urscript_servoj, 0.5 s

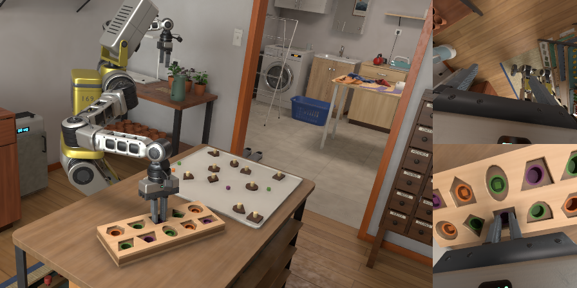R joints 105 133 -98 93 -105 87 35, 85 -682 43, 4 -14 -99, -96 -26 0, 17. L joints -11 121 24 89 120 -100 11, 377 437 288, 0 0 -100, 0 -100 0, 110. Torso joints 330. Base. Camera -206 -1641 690, 39 84 -36, 92 -37 13
servoj([1.8307, 2.3194, -1.7032, 1.6192, -1.8283, 1.5198, 0.6088]) # right
rq_move(216) # right
servoj([-0.1872, 2.1052, 0.4118, 1.5526, 2.1007, -1.7487, 0.1924]) # left
rq_move(0) # left
set_torso([0.330])
set_base([0.000, 0.000, 0.0000])

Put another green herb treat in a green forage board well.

servoj([1.8058, 2.3205, -1.5729, 1.7079, -1.7830, 1.6666, 0.6764]) # right
set_base([0.000, 0.000, -0.0004])
